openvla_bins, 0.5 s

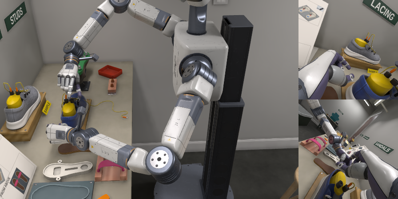R -332 -18 1311, -5 100 8, 7 9 -99, 13, tips 51 49 118, 16 100 124, 5 55 108, -11 41 87, -21 38 68. L -383 107 1266, -30 -12 95, 95 -1 30, 6, tips 15 -32 124, 15 -62 125, 6 -43 74, -10 -40 66, -21 -39 59. Base. Camera 870, -1 -84 -54

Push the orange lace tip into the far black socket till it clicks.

128 128 128 128 128 128 79 122 153 107 134 140 118 128 173 113 125 187 122 116 184 129 128 128 128 128 128 128 15 128 128 128 128 128 128 128 128 128 128 128 128 128 128 128 128 128 128
